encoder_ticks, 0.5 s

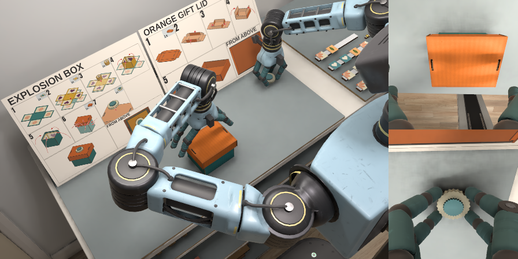R joints 90 30 -112 66 -80 70 -55, 575 -208 869, 0 0 -100, -1 -100 0, 28, tips 19 -21 132, 19 23 132, -19 24 132, -19 -24 132. L joints 100 46 -102 110 -87 82 -26, 448 156 975, 2 0 -100, 2 -100 0, 112, tips 19 85 120, 19 -84 120, -19 -84 120, -19 84 121. Torso joints 715. Base. Camera -110 489 1870, 53 -29 -80, -57 -82 -8
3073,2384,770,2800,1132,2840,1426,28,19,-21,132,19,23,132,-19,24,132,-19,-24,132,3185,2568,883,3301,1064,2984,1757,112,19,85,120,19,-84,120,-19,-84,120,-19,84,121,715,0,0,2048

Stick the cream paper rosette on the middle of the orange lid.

3073,2384,770,2800,1132,2839,1426,12,19,-17,130,19,17,129,-19,16,129,-19,-18,129,3211,2775,892,3272,1074,3043,1517,112,19,86,119,19,-85,120,-19,-85,119,-19,84,120,715,0,0,2048
